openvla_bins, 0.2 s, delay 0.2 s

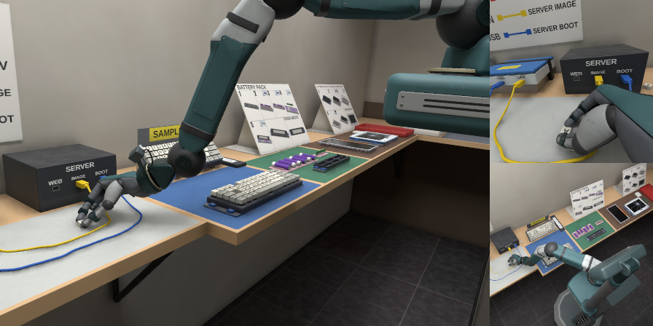R -319 111 714, -58 75 -33, -68 -22 69, 5, tips 16 31 124, 16 59 125, 6 44 72. Camera 1138, 6 -97 -25

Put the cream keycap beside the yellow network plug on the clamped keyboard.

128 127 127 146 120 107 35 128 124 128 128 132 128 128 128 128
